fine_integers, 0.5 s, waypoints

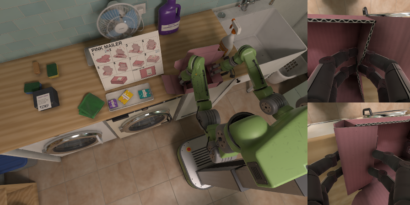R 508 -69 966, 16 35 -92, 9 92 37, 53, tips 18 -37 146, 18 32 145, -18 26 143, -18 -36 147. L 533 141 934, 11 6 -99, 9 99 7, 0, tips 18 6 147, 18 -7 146, -18 -8 145, -18 6 146. Base. Camera 65 549 2021, 34 -14 -93, -34 -94 2
50800,-6880,96644,1860,29387,5536,5304,1820,-3657,14634,1842,3247,14485,-1842,2569,14316,-1842,-3616,14690,53271,14099,93381,1447,30335,1031,0,1756,635,14652,1842,-711,14616,-1842,-833,14518,-1842,552,14584,0,0,0

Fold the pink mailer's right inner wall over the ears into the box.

50710,-7059,97054,2030,28760,8041,4255,1821,-3791,14632,1842,3197,14463,-1842,2635,14302,-1842,-3694,14655,53173,14236,92467,1453,30428,1043,43,1848,-464,14112,1842,892,13865,-1842,488,13962,-1842,-872,13924,0,0,0
